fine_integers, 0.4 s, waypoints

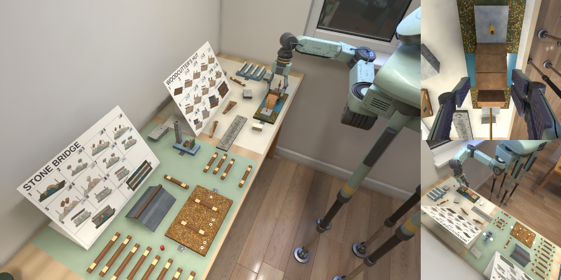R 635 -57 91, -6 21 -98, -96 -29 0, 64. Base. Camera 102 983 887, 48 -50 -72, -72 -69 0
63518,-5726,9118,-24067,17937,2668,6410,0,0,0

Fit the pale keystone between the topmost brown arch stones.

61865,175,12924,-24673,17833,1953,6408,7,0,0
